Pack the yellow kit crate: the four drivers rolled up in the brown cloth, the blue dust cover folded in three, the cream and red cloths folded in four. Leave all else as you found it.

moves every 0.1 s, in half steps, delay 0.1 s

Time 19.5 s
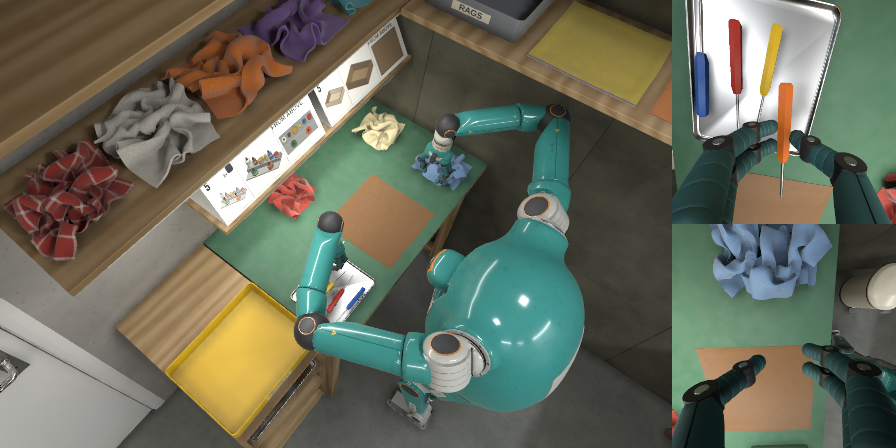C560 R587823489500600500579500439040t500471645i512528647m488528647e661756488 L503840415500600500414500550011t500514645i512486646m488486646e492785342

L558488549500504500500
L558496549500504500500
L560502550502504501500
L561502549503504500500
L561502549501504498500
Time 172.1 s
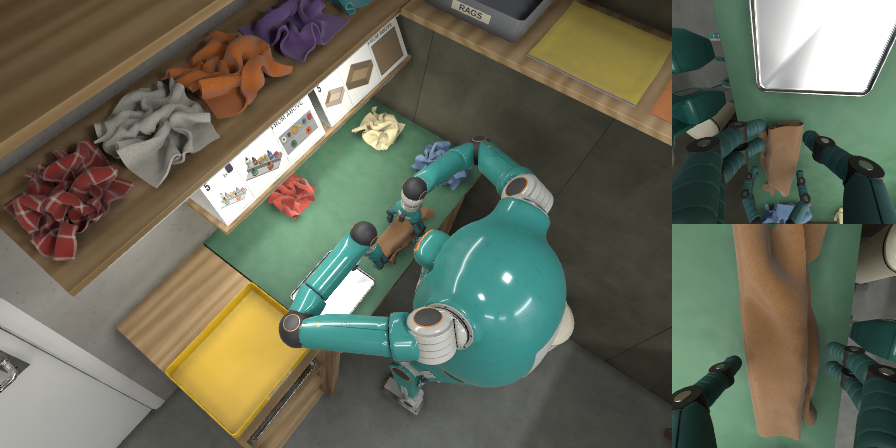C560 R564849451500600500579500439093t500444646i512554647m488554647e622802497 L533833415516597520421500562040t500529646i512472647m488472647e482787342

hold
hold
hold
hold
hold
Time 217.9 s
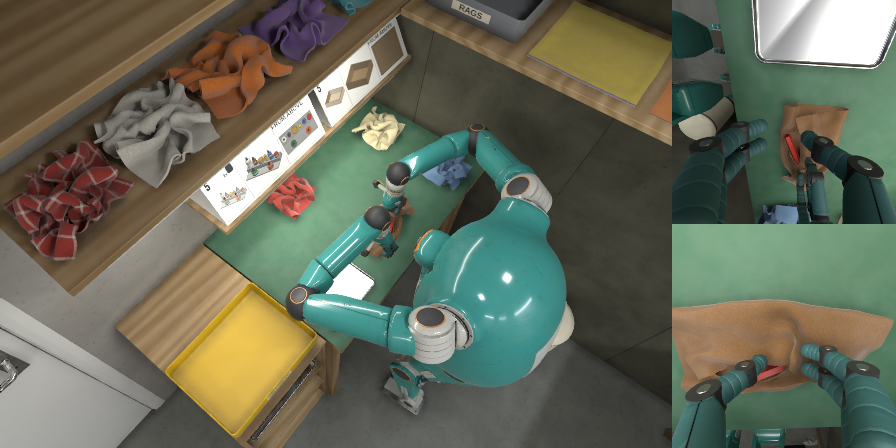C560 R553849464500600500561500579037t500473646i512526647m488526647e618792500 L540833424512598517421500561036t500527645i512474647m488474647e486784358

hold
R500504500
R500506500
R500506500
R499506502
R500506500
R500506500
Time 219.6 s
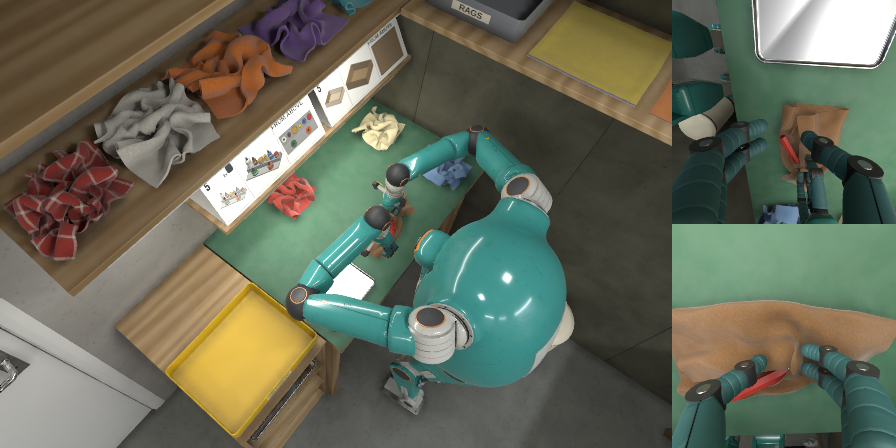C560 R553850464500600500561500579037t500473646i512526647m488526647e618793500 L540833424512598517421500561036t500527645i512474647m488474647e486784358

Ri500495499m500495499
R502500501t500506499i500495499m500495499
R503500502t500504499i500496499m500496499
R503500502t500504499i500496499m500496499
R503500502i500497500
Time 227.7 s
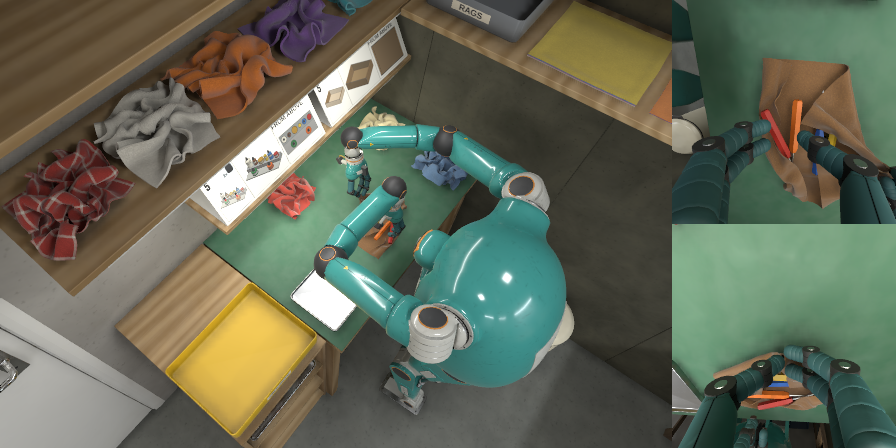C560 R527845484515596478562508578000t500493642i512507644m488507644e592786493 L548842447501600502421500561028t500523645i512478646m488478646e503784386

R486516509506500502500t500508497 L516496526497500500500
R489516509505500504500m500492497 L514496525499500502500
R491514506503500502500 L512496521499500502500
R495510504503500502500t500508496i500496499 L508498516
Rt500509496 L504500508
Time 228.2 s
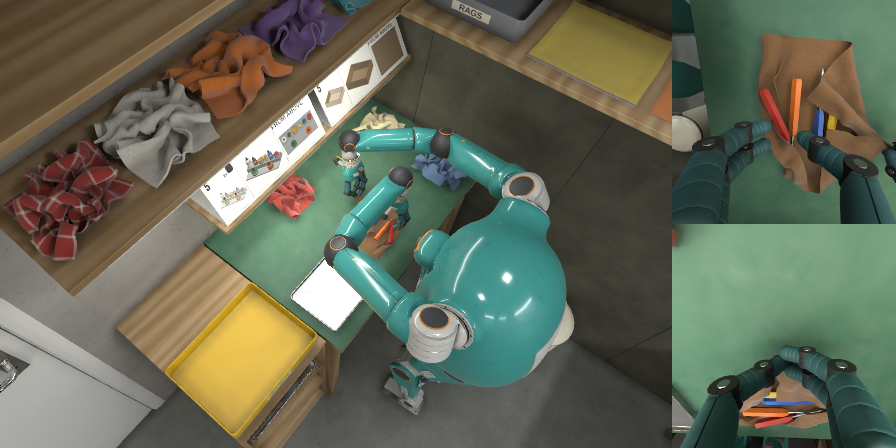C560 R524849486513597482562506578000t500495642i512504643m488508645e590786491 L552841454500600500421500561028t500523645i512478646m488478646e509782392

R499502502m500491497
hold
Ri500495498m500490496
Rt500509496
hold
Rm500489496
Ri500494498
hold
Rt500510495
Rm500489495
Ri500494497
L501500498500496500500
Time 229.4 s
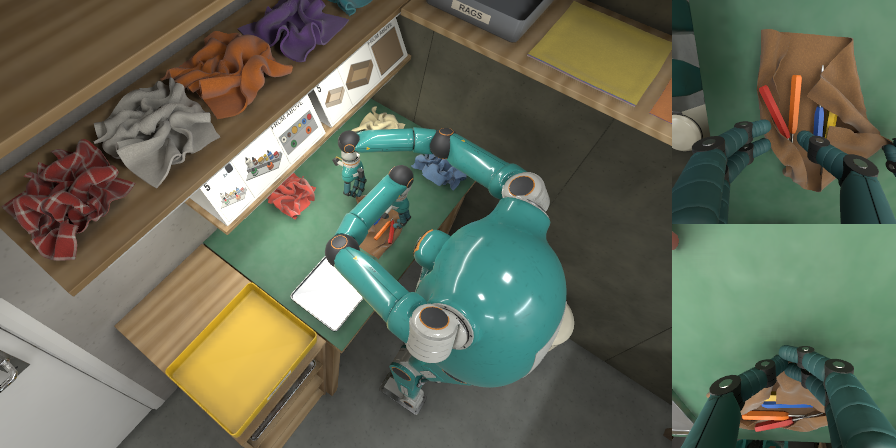C560 R523849486513598483562506578000t500496643i512503644m488508646e590787491 L553841454500600500421500561028t500523645i512478646m488478646e510782393

L502504494500490500500
L501506491500488500500t500499500m500501500
L500506490499486502500t500495499i500503500m500503500
L500506490499486502500t500499500i500501500m500501500
L500508490500486500500t500501500
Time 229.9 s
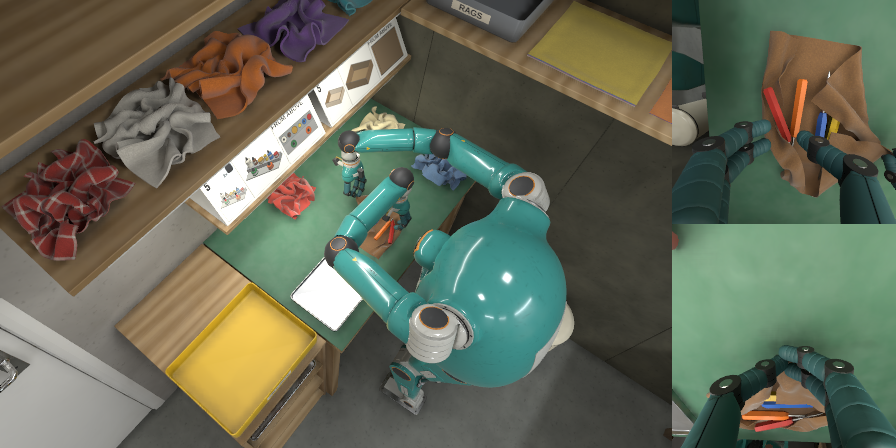C560 R523849486513598483562506578000t500496643i512503644m488508646e590787491 L553842453500600500416500554026t500522645i512478646m488479646e509783392

L501508491500486500500
L501506491500484500500t500501500
L501508491500484500500
L500508493500484500500
L500508493500484500500
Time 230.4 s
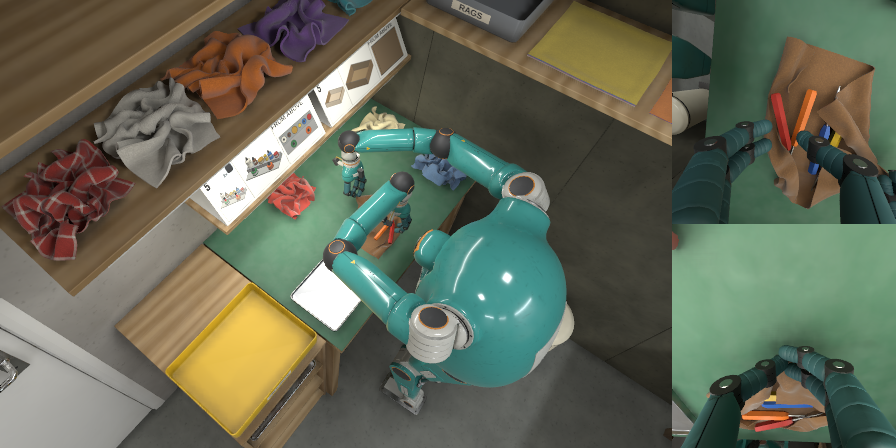C560 R523849486513598483562506578000t500496643i512503644m488508646e590787491 L553844450500600500409500542026t500522645i512479646m488479646e508785391

L500508493500482500500t500497499i500502499m500503499
L500510493500480500500t500501500i500499500m500499500
L502510494500480500500t500497500i500502500m500502500
L501510496500486500500t500494498i500504499m500505499
L501510498500494500500t500490497i500507498m500507498
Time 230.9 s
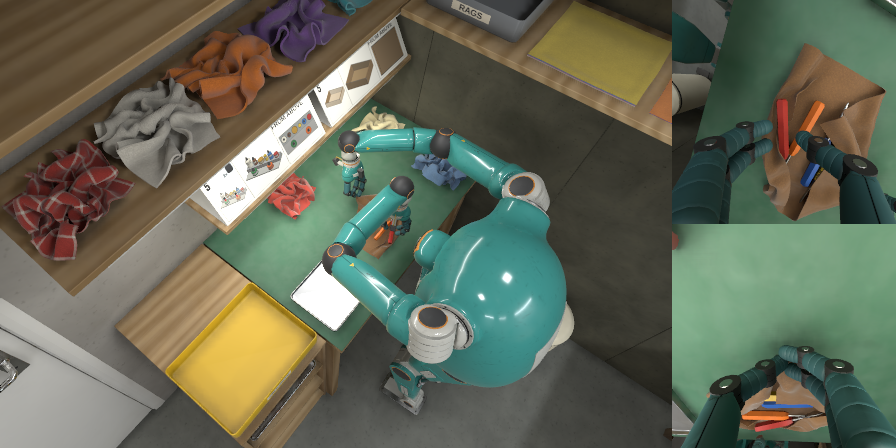C560 R523849486513598483562506578000t500496643i512503644m488508646e590787491 L553846448500600500403500525024t500521645i512480646m488480646e508788389

L500512500500498500500t500502501i500499501m500498501
L500512500500498500500m500496501
L501510498500496500500
L501510498
L500512497500498500500i500499500
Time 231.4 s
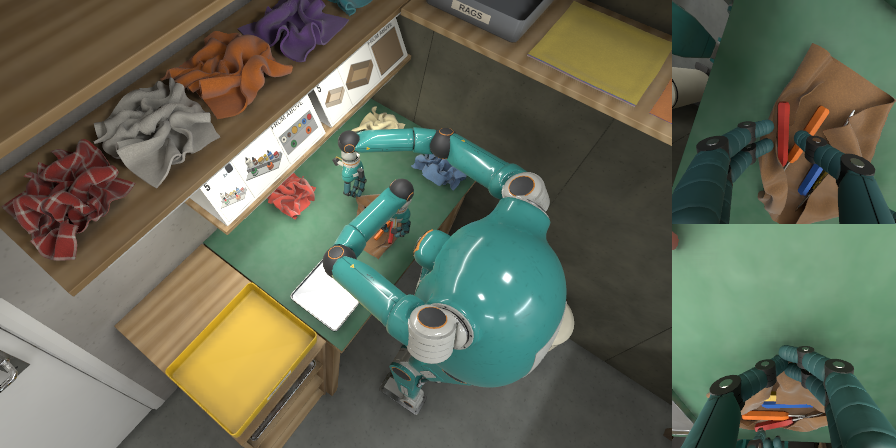C560 R523849486513598483562506578000t500496643i512503644m488508646e590787491 L553849448500600500402500521023t500520645i512481647m488481646e508790389

L498512499
L500512500
L500512500
L500512500
L500510500
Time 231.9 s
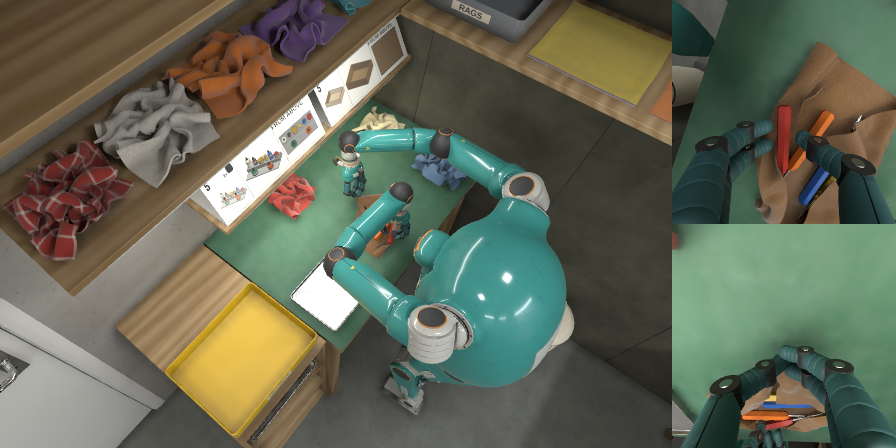C560 R523849486513598483562506578000t500496643i512503644m488508646e590787491 L553852448500600500402500520024t500521646i512480647m488480646e509791388

hold
hold
hold
hold
hold
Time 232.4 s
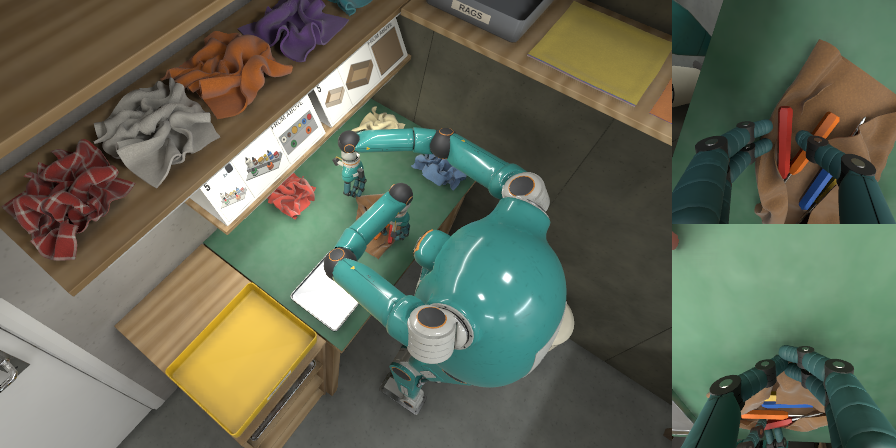C560 R523849486513598483562506578000t500496643i512503644m488508646e590787491 L553854448500600500402500520024t500521646i512480647m488480646e509792388

Lt500496500i500504500m500503500
Lt500495500i500505500m500505500
Lt500495500i500505500
Lt500495500i500505500m500505500
Lt500495500i500505500m500505500
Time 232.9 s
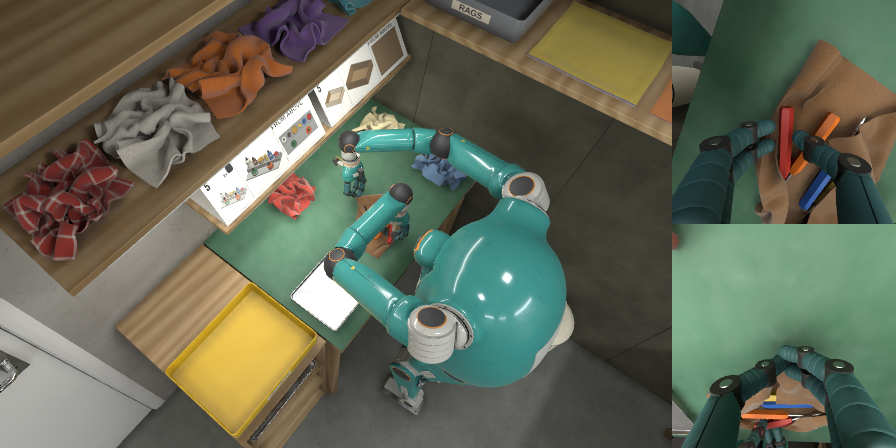C560 R523849486513598483562506578000t500496643i512503644m488508646e590787491 L553854448500600500402500520016t500517646i512483647m488483646e509792388

Lt500495500i500505500m500505500
Lt500500499i500506500m500501500
L500502500t500500499i500507499
Lt500495498i500504498m500504499
Lt500490497i500505497m500506498
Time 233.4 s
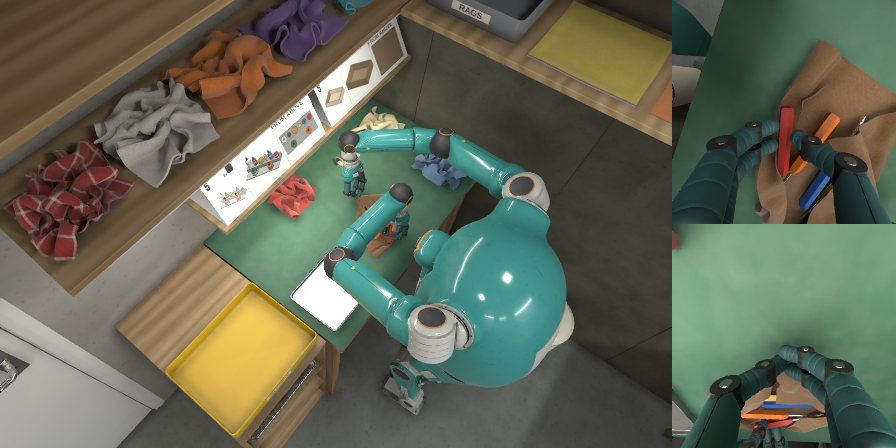C560 R523849486513598483562506578000t500496643i512503644m488508646e590787491 L553853448500600500402500520012t500516646i512487648m488486647e509792388

Lt500487496i500507496m500508497
Li500508497
hold
hold
hold
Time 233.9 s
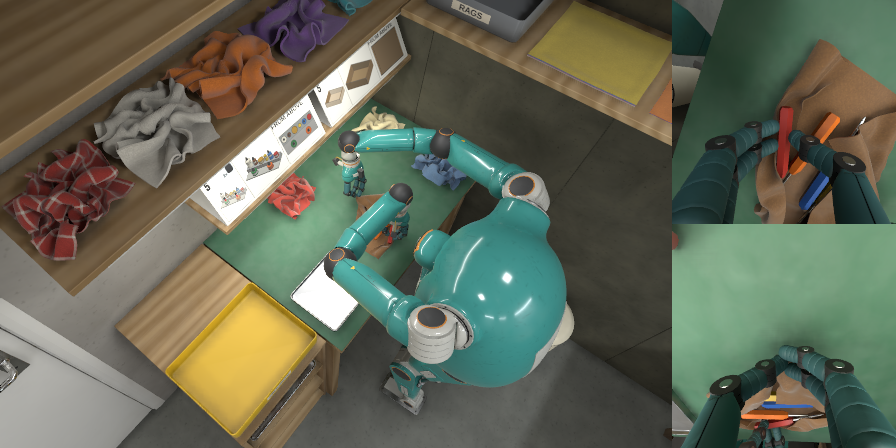C560 R523849486513598483562506578000t500496643i512503644m488508646e590787491 L553854448500600500402500520009t500513646i512487647m488487647e509792388

hold
hold
hold
hold
hold
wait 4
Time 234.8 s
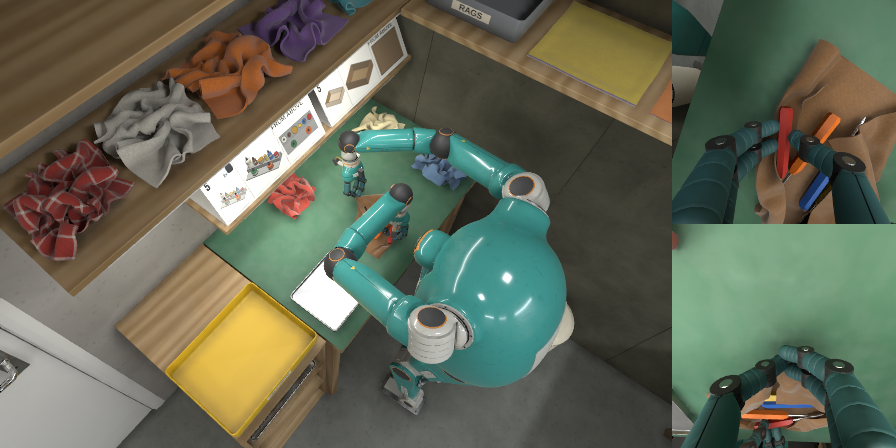C560 R523849486513598483562506578000t500496643i512503644m488508646e590787491 L553854448500600500402500520009t500513646i512487647m488487647e509792388

hold
hold
hold
hold
L500500500
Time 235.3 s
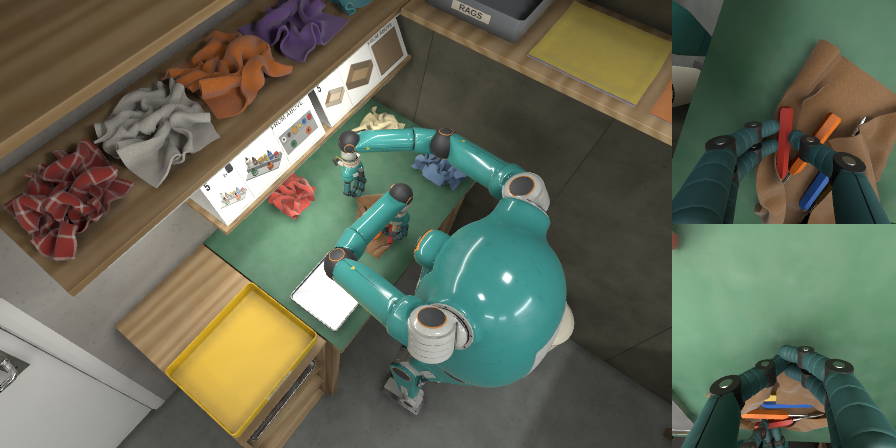C560 R523849486513598483562506578000t500496643i512503644m488508646e590787491 L553854448500600500402500520009t500513646i512487647m488487647e509792388

L500494497499500502500
L500490497499502502500
L498490499497502500500
L498488499496504502500
L500488500495504504500
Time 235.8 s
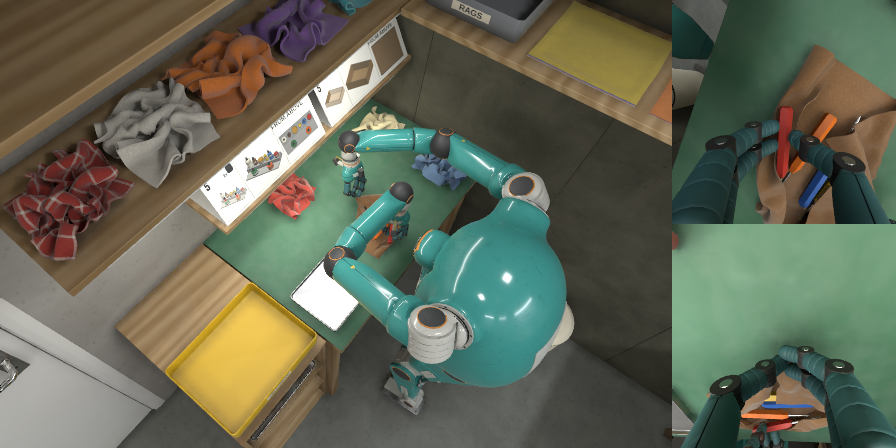C560 R523849486513598483562506578000t500496643i512503644m488508646e590787491 L553852447499600498402499521009t500513646i512487647m488487647e509791389

L501488498495504504500
L501490498496506502500
L498488499496506502500
L498488499495506504500
L496492502496506502500
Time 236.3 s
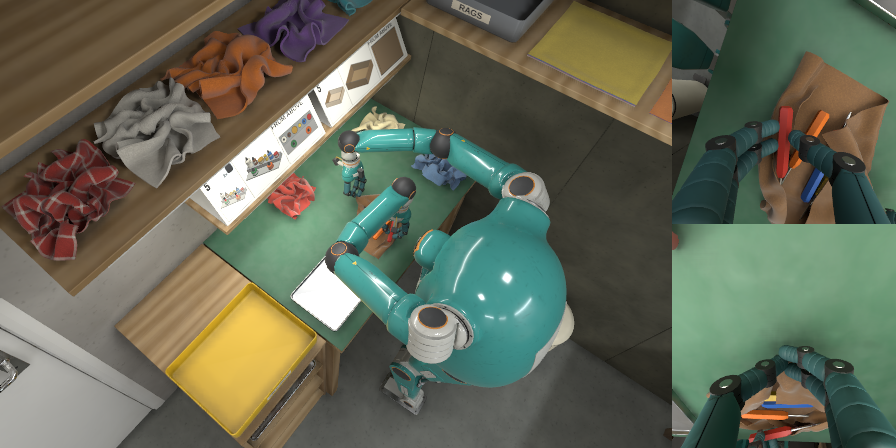C560 R523849486513598483562506578000t500496643i512503644m488508646e590787491 L553848447496600494403497526009t500513646i512487647m488487647e510788391

L494498505499508502500
L493500507500510500500
L493500510500510500500
L493498510498508499500
L493498507498508499500
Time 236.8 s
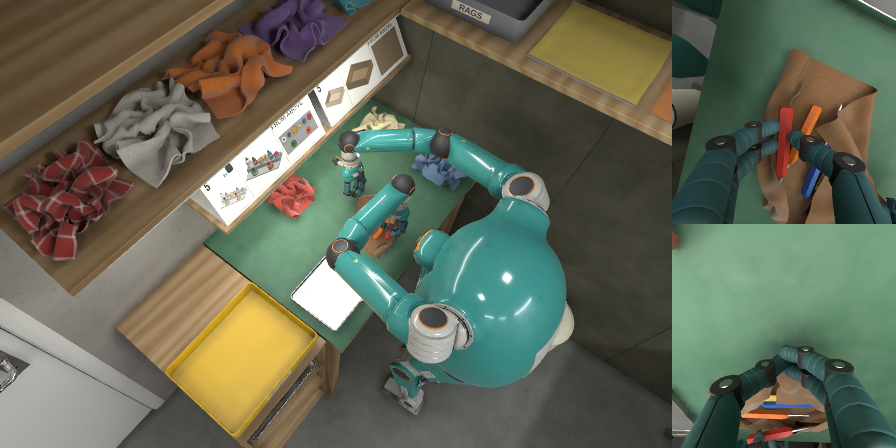C560 R523849486513598483562506578000t500496643i512503644m488508646e590787491 L551848448494600493406497534009t500513646i512487647m488487647e511786392

L491498509501510498500
L491500509501510498500
L491500509500508500500
L494500508500506500500
L494500508500506500500
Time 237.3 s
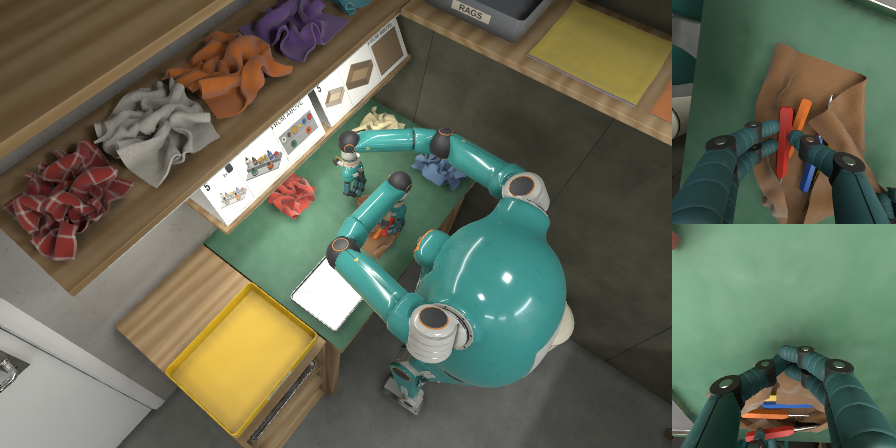C560 R523849486513598483562506578000t500496643i512503644m488508646e590787491 L549847451495600493409498541009t500513646i512487647m488487647e511785393

L491500509500508500500
L491500509500508500500
L493500510500508500500
L494502508501508498500
L494502508501508498500
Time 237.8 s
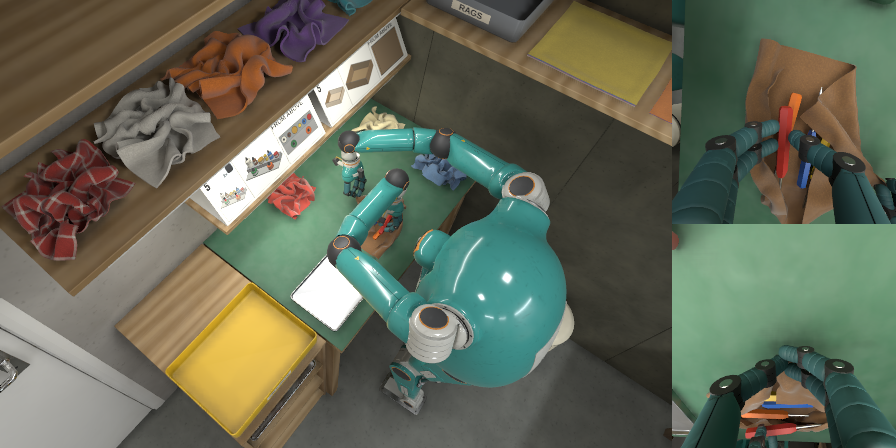C560 R523849486513598483562506578000t500496643i512503644m488508646e590787491 L547848453495600494412498548009t500513646i512487647m488487647e511784393

L493504510501506498500
L495502511501506498500
L494504508501508498500
L494502508501508498500
L494504508501508498500
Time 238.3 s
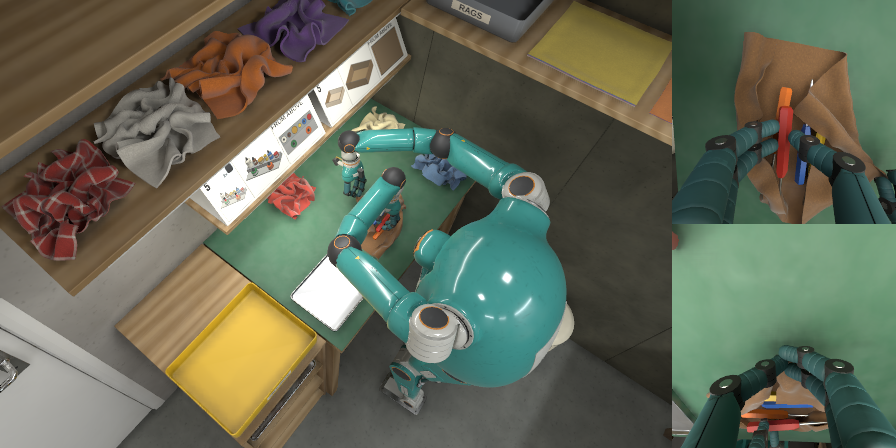C560 R523849486513598483562506578000t500496643i512503644m488508646e590787491 L545848455496600495416499554009t500513646i512487647m488487647e512784394

L496506509501508498500
L497508508501508498500
L497508508501508498500
hold
hold
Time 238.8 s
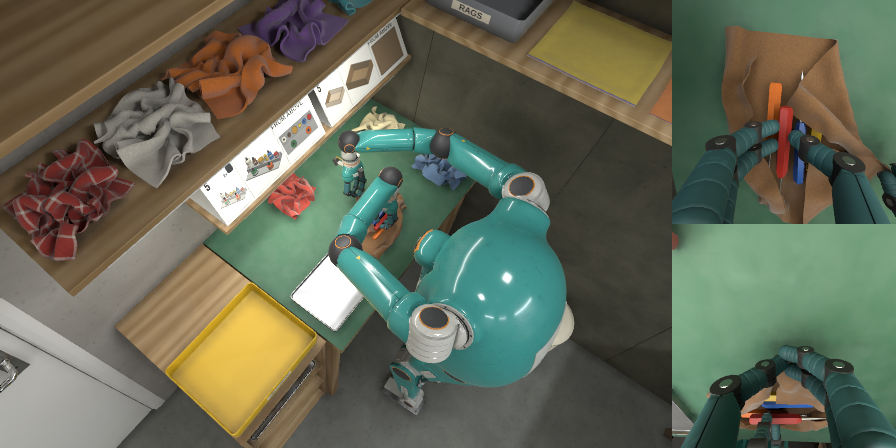C560 R523849486513598483562506578000t500496643i512503644m488508646e590787491 L544850458497600496420500560009t500513646i512487647m488487647e512784394

hold
hold
L500502500
L500504503503500500500
L500504503
hold
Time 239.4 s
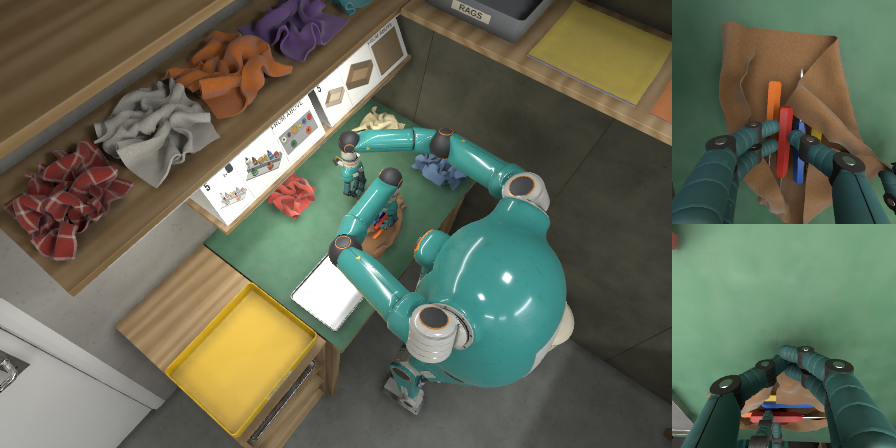C560 R523849486513598483562506578000t500496643i512503644m488508646e590787491 L544851458497600497420500560009t500513646i512487647m488487647e512785394

hold
Lt500493497i500506498m500506498
Lt500497499i500502499m500502499
Lt500501500i500499500m500499500
Lt500502500i500498500m500498500
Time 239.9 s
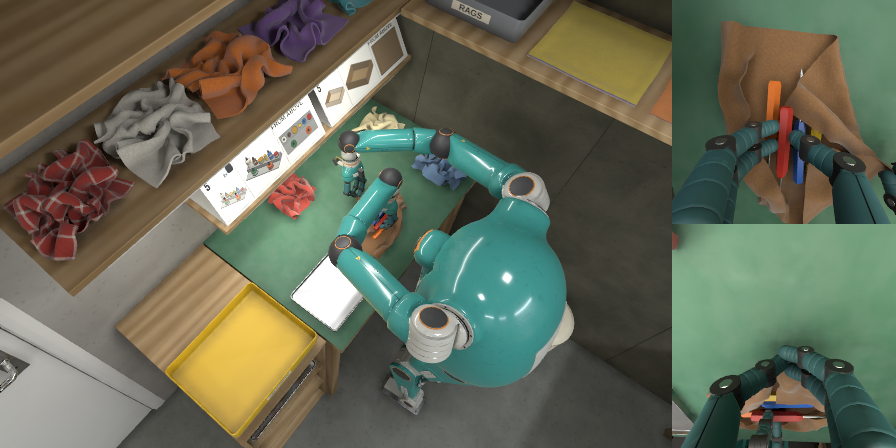C560 R523849486513598483562506578000t500496643i512503644m488508646e590787491 L544851458497600497420499560010t500514646i512487647m488486647e512785394

Lt500503500i500497500m500497500
Lt500504500i500496500m500496500
Lt500505500i500495500m500495500
hold
Lt500503500
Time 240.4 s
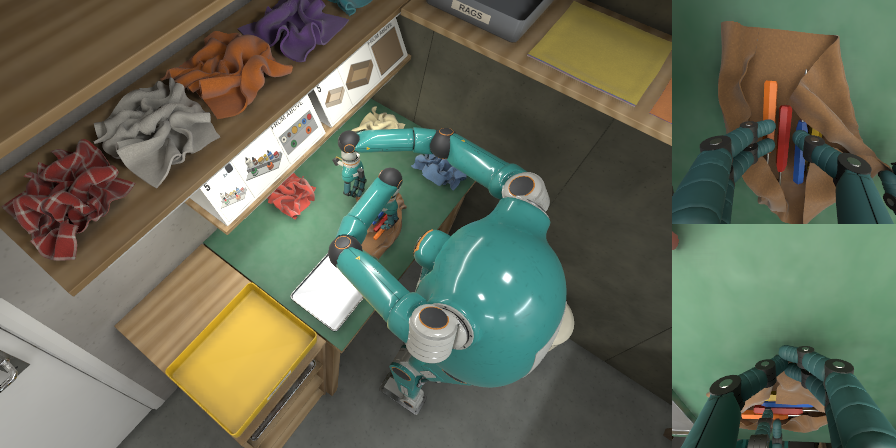C560 R523849486513598483562506578000t500496643i512503644m488508646e590787491 L544851458497600497420499560020t500519646i512482647m488482647e512785394

hold
hold
hold
hold
hold
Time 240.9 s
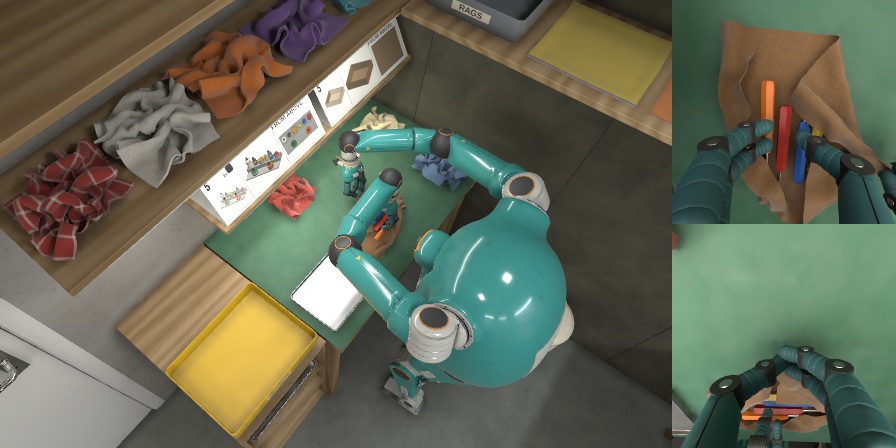C560 R523849486513598483562506578000t500496643i512503644m488508646e590787491 L544851458497600497420499560023t500521646i512480647m488480647e512785394

L499488502502498497500t500500499m500499499
L499476502507498493500t500502499i500498499m500497499
L501466506514496488500m500498500
L509466511518492486500t500503500i500497499m500497500
L519478521519490484500i500498500
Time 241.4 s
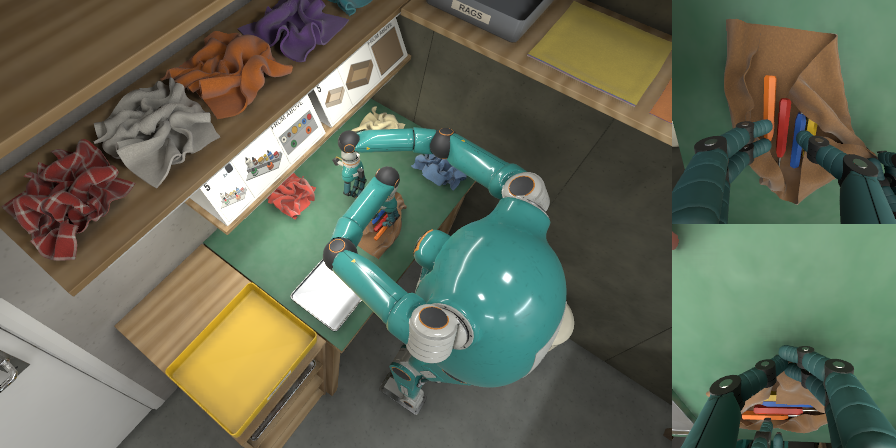C560 R523849486513598483562506578000t500496643i512503644m488508646e590787491 L545845459504600505418500557026t500522645i512479646m488478646e509784391

L528490533518490481500t500502500i500497500m500498500
L535496540516490484500
L537498544514492488500t500502500m500498500
L538500542512492487500
L537500541511494488500i500499500
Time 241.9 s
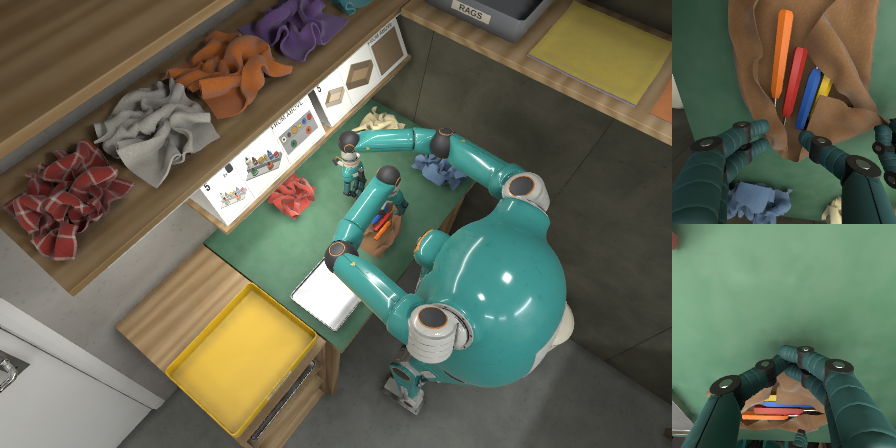C560 R523849486513598483562506578000t500496643i512503644m488508646e590787491 L554843469516597520414504550032t500525645i512476646m488476646e509787391

L530500534510496493500
L521500525508496496500
L511500513
hold
L500500500501500498500
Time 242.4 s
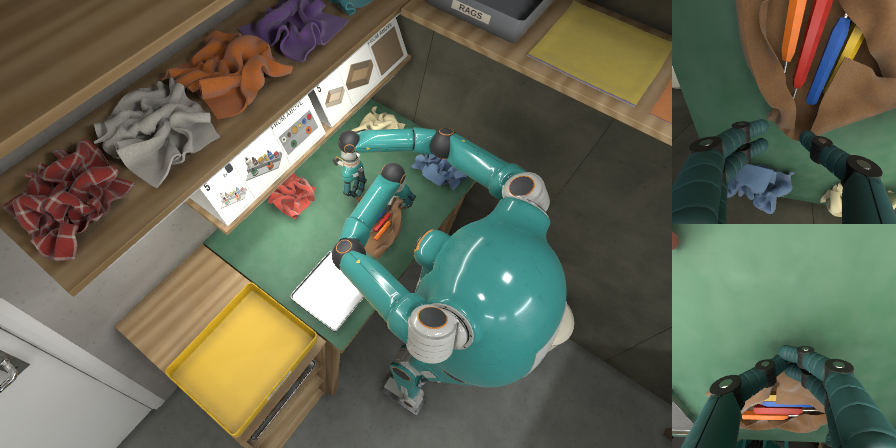C560 R523849486513598483562506578000t500496643i512503644m488508646e590787491 L560843476521594527412506548033t500526645i512475646m488475646e514789394

hold
hold
L501504498497498500500
L502508497496496502500
L504510495496494502500
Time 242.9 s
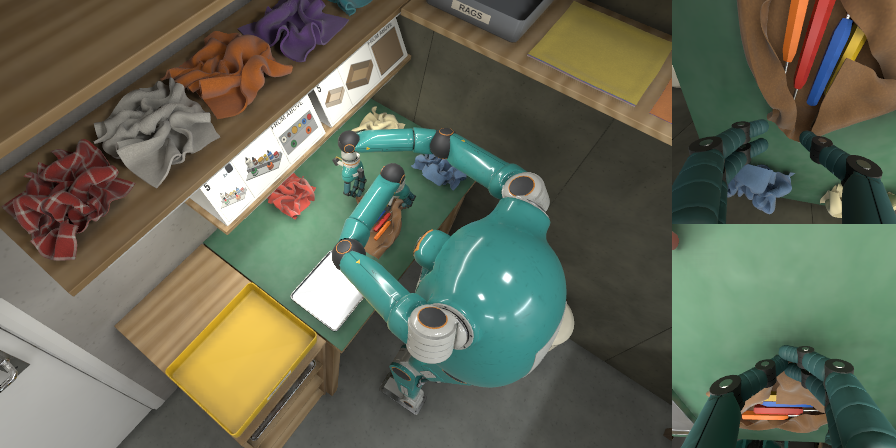C560 R523849486513598483562506578000t500496643i512503644m488508646e590787491 L560843476521594526412507547033t500526645i512475646m488475646e514789394

L504510495496494502500
L504510495494494501500
L502510497494494501500
L502510497497494500500
L504510495497494500500
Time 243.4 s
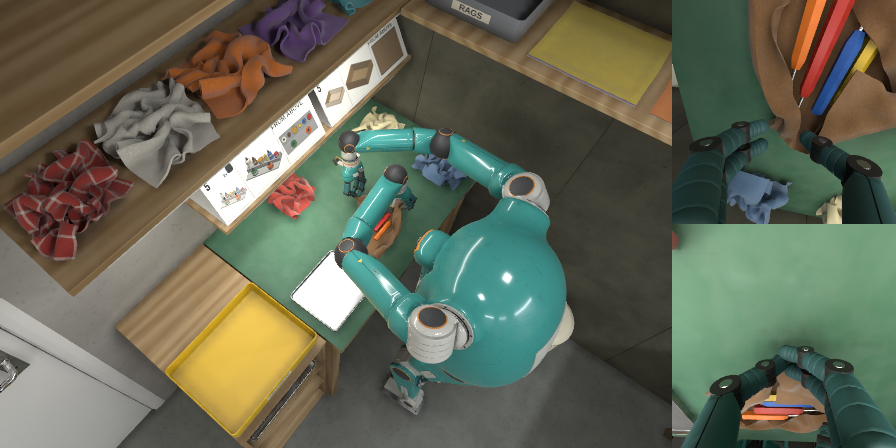C560 R523849486513598483562506578000t500496643i512503644m488508646e590787491 L561846475518595523409507541033t500526645i512475646m488475646e516790395

L504510495496494502500t500496500i500502500m500503500
L504510495496496502500t500500501i500499500m500499500
L504510495494496501500t500497500i500502500m500502500
L504510495494494501500t500502500i500500501m500499500
L502510497496494502500t500501500
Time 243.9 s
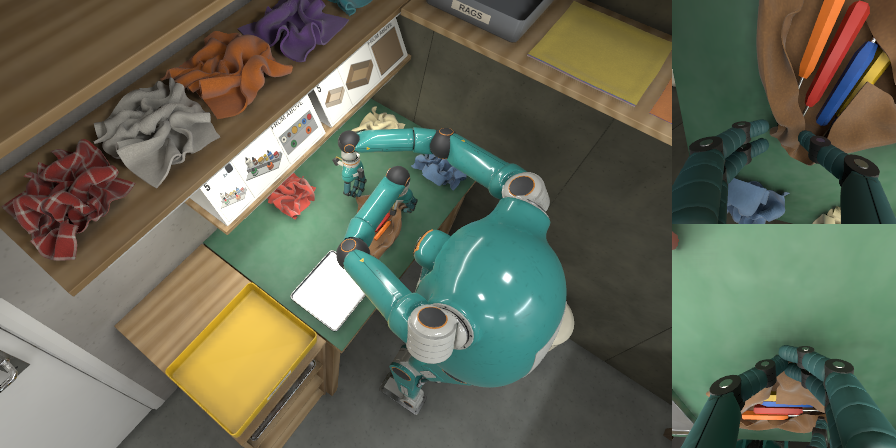C560 R523849486513598483562506578000t500496643i512503644m488508646e590787491 L562849473516597520407508536031t500524646i512476646m488476646e517791395

L502510497497494500500
L504510495496494499500
L504508495496494502500
hold
hold
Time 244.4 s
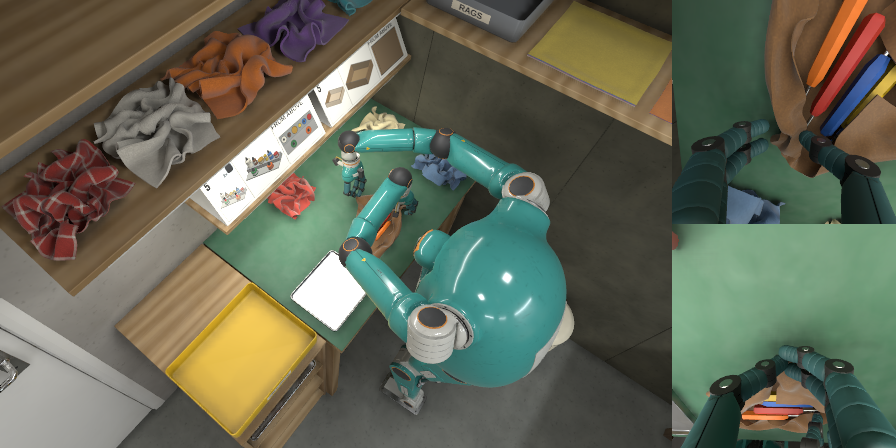C560 R523849486513598483562506578000t500496643i512503644m488508646e590787491 L562851472514597518405508531032t500525646i512476647m488475646e519791396

Lt500498500i500503499m500501500
Lt500495500i500506499m500504500
Lt500495500
Lt500495500i500505500m500504500
Lt500495500i500504500m500504500
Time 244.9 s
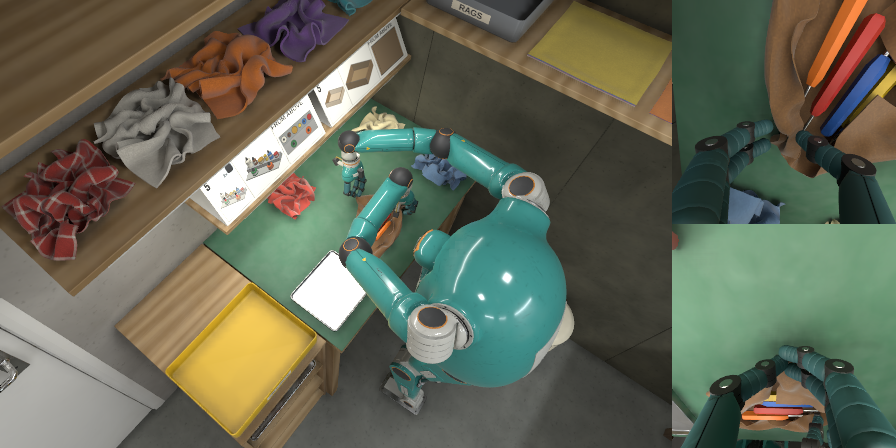C560 R523849486513598483562506578000t500496643i512503644m488508646e590787491 L562851472514597518405507531024t500521646i512481646m488479646e519791396

Lt500495500i500504500m500504500
Lt500495500i500505500m500504500
Lt500495500m500504500
Lt500495500i500504500m500504500
Lt500495500i500505500m500504500
